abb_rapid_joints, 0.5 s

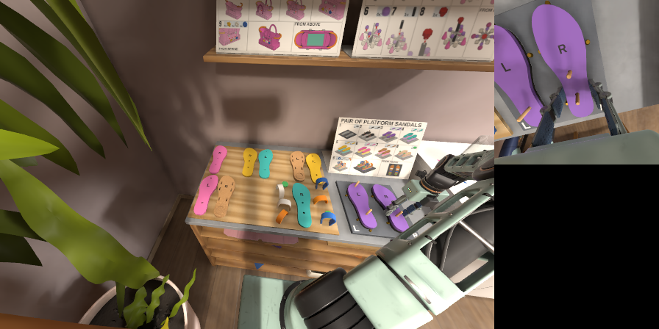R joints 58 57 16 74 -17 52 -37, 433 -458 51, 0 0 -100, -2 -100 0, 55. Torso joints 377. Base. Camera 0 144 715, 69 8 -72, 12 -99 0
MoveAbsJ [57.9,56.7,15.8,73.6,-16.7,51.8,-37.2], vmax, fine, tool0;
g_MoveTo 54.8;
Set_torso [376.7];
Set_base [0.0,0.0,0.0];

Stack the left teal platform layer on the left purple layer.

MoveAbsJ [58.0,56.7,16.0,73.4,-16.5,52.4,-37.4], vmax, fine, tool0;
g_MoveTo 73.0;
Set_base [-0.1,-0.2,0.0];
